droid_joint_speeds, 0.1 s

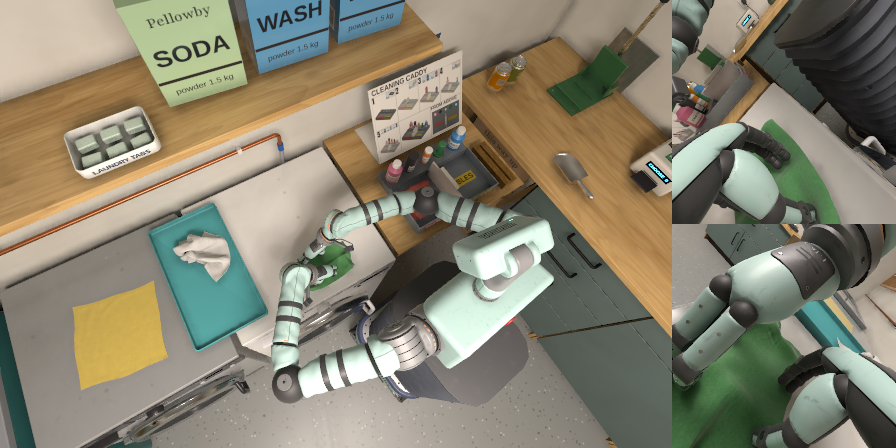R joints 87 -1 -71 56 97 -57 1, 452 249 20, 1 2 -100, 10 99 2, 50, tips 13 8 105, 17 71 106, 3 71 105. L joints 29 77 -31 117 130 -77 -42, 371 256 19, 0 -2 -100, 10 99 -2, 50, tips 13 -8 105, 18 -71 106, 3 -71 106. Torso joints 225. Base. Camera 132 453 1234, 29 -26 -92, -59 -80 4

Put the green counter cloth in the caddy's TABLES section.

[0.03, 0.00, -0.18, -0.06, 0.12, 0.17, -0.10, 0.37, 0.000, 0.000, 0.000, 0.000, 0.000, 0.000, 0.000, 0.000, 0.000, -0.03, -0.06, -0.03, -0.04, -0.06, 0.01, -0.04, 0.38, 0.000, 0.000, 0.000, 0.000, 0.000, 0.000, 0.000, 0.000, 0.000, 0.004, 0.000, 0.000, 0.00]
